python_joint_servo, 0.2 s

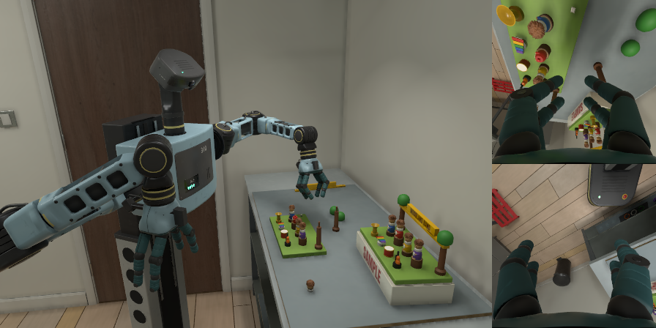R joints 118 102 -87 134 -72 115 127, 279 -369 270, 0 0 -100, 0 100 0, 112, tips 19 -66 131, 19 66 131, -19 66 131, -19 -66 131. L joints 67 93 -67 126 95 -71 -102, 405 318 154, 22 -24 -95, 70 71 -2, 29, tips 19 23 131, 19 -23 131, -19 -23 131, -19 23 131. Torso joints 676. Base. Camera 675 -825 652, -41 86 -30, 91 41 -5
right.servo_j([2.061, 1.772, -1.519, 2.345, -1.249, 2.013, 2.214])
right.gripper.move(0.112)
right.move_thumb(0.019, -0.066, 0.131)
right.move_index(0.019, 0.066, 0.131)
right.move_middle(-0.019, 0.066, 0.131)
right.move_ring(-0.019, -0.066, 0.131)
left.servo_j([1.166, 1.621, -1.177, 2.191, 1.665, -1.234, -1.789])
left.gripper.move(0.029)
left.move_thumb(0.019, 0.023, 0.131)
left.move_index(0.019, -0.023, 0.131)
left.move_middle(-0.019, -0.023, 0.131)
left.move_ring(-0.019, 0.023, 0.131)
torso.move(0.676)
base.move(0.000, 0.000, 0.000)

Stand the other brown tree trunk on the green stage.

right.servo_j([2.061, 1.773, -1.519, 2.343, -1.248, 2.014, 2.213])
left.servo_j([1.224, 1.235, -1.151, 1.862, 1.488, -1.569, -1.508])
left.gripper.move(0.030)
left.move_middle(-0.019, -0.023, 0.130)
left.move_ring(-0.019, 0.024, 0.131)
